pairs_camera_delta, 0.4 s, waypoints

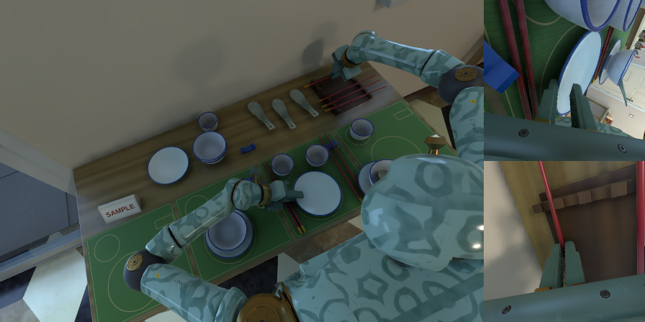R 363 -341 977, -8 7 99, 41 91 -3, 5. L 171 110 774, 86 11 51, 49 -45 -74, 17. Base. Camera 784, -9 -44 -89

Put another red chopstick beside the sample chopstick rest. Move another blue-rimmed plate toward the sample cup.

R: position x=-6 y=+0 z=-21 rotation rx=-0.2 ry=-0.5 rz=-1.7 grip=-5 | L: position x=-9 y=+2 z=+2 rotation rx=+0.0 ry=-0.1 rz=+0.1 grip=-1 | base forward=+0 left=+0 turn_left=+0.0
